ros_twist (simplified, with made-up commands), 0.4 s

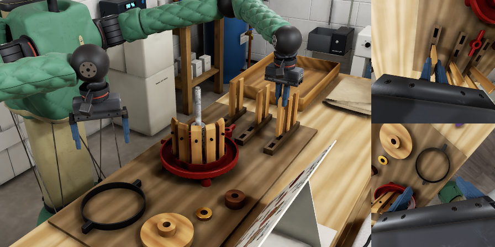R 768 -325 1095, 0 0 -100, -59 -81 0, 110. L 938 261 1032, 0 0 -100, -99 -13 0, 11. Camera 1528 -812 1629, -60 63 -49, 73 68 -3

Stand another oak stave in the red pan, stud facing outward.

right_twist: {linear: {x: -0.002, y: -0.001, z: 0.001}, angular: {x: 0.00, y: 0.00, z: 0.00}}
right_gripper: {position: 0.110}
left_twist: {linear: {x: -0.135, y: -0.125, z: 0.159}, angular: {x: 0.00, y: -0.01, z: 0.25}}
left_gripper: {position: 0.000}
